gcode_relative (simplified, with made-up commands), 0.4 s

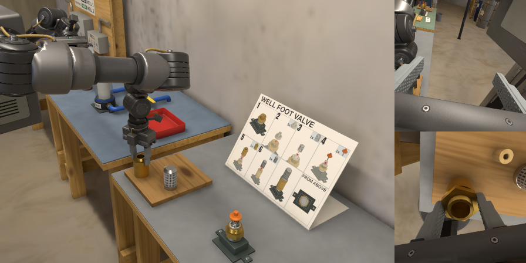R 459 -97 865, 0 -1 -100, 28 -96 1, 50. L 359 118 1190, -34 -92 -22, -94 34 4, 110. Camera -145 -1073 1601, 58 66 -48, 75 -66 2

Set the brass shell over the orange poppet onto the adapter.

T1 G91 G1 X0.6 Y-17.1 Z61.2 A0.0 B0.2 C2.9 S39.7
